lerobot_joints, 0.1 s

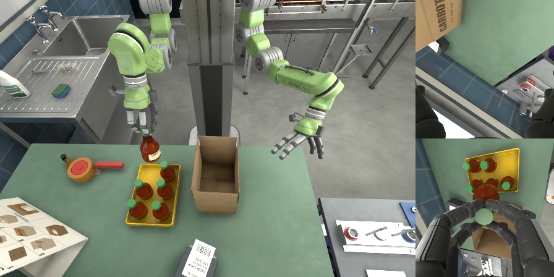R joints -4 11 78 47 68 -162 -100, 600 -177 376, 31 -4 -95, -94 11 -32, 1, tips 19 -8 144, 18 8 144, -18 10 145, -18 -11 145. L joints 27 -10 73 50 61 -104 -54, 612 333 229, 57 -24 -79, -28 84 -46, 126, tips 19 100 127, 18 -102 129, -18 -100 130, -18 102 129. Torso joints 828. Base. Camera 1001 63 897, -57 -6 -82, -4 100 -5
{"right_j1.pos": -4.0, "right_j2.pos": 10.9, "right_j3.pos": 78.3, "right_j4.pos": 46.7, "right_j5.pos": 68.0, "right_j6.pos": -161.7, "right_j7.pos": -99.8, "right_grip.pos": 0, "right_thumb_x.pos": 19.4, "right_thumb_y.pos": -8.4, "right_thumb_z.pos": 144.5, "right_index_x.pos": 18.4, "right_index_y.pos": 8.1, "right_index_z.pos": 144.5, "right_middle_x.pos": -18.4, "right_middle_y.pos": 9.5, "right_middle_z.pos": 145.0, "right_ring_x.pos": -18.4, "right_ring_y.pos": -11.3, "right_ring_z.pos": 145.3, "left_j1.pos": 26.9, "left_j2.pos": -10.0, "left_j3.pos": 73.0, "left_j4.pos": 49.7, "left_j5.pos": 61.1, "left_j6.pos": -104.2, "left_j7.pos": -54.3, "left_grip.pos": 100, "left_thumb_x.pos": 18.5, "left_thumb_y.pos": 100.1, "left_thumb_z.pos": 127.3, "left_index_x.pos": 18.4, "left_index_y.pos": -102.4, "left_index_z.pos": 128.6, "left_middle_x.pos": -18.4, "left_middle_y.pos": -100.0, "left_middle_z.pos": 130.1, "left_ring_x.pos": -18.4, "left_ring_y.pos": 102.2, "left_ring_z.pos": 128.8, "t1.pos": 827.5, "forward.pos": 0.0, "left.pos": 0.0, "turn_left.pos": 0.0}

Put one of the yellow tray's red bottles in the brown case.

{"right_j1.pos": -10.3, "right_j2.pos": 11.9, "right_j3.pos": 78.0, "right_j4.pos": 45.7, "right_j5.pos": 64.8, "right_j6.pos": -160.3, "right_j7.pos": -96.9, "right_grip.pos": 0, "right_thumb_x.pos": 18.4, "right_thumb_y.pos": -1.4, "right_thumb_z.pos": 141.4, "right_index_x.pos": 18.4, "right_index_y.pos": -3.7, "right_index_z.pos": 138.6, "right_middle_x.pos": -18.4, "right_middle_y.pos": -3.4, "right_middle_z.pos": 139.0, "right_ring_x.pos": -18.4, "right_ring_y.pos": 3.7, "right_ring_z.pos": 138.3, "left_j1.pos": 27.0, "left_j2.pos": -10.1, "left_j3.pos": 73.1, "left_j4.pos": 49.7, "left_j5.pos": 61.2, "left_j6.pos": -104.2, "left_j7.pos": -54.3, "left_grip.pos": 100, "left_thumb_x.pos": 18.5, "left_thumb_y.pos": 100.8, "left_thumb_z.pos": 126.5, "left_index_x.pos": 18.4, "left_index_y.pos": -102.4, "left_index_z.pos": 128.7, "left_middle_x.pos": -18.4, "left_middle_y.pos": -101.7, "left_middle_z.pos": 128.8, "left_ring_x.pos": -18.4, "left_ring_y.pos": 102.2, "left_ring_z.pos": 128.8, "t1.pos": 827.6, "forward.pos": -0.1, "left.pos": 0.0, "turn_left.pos": 0.0}
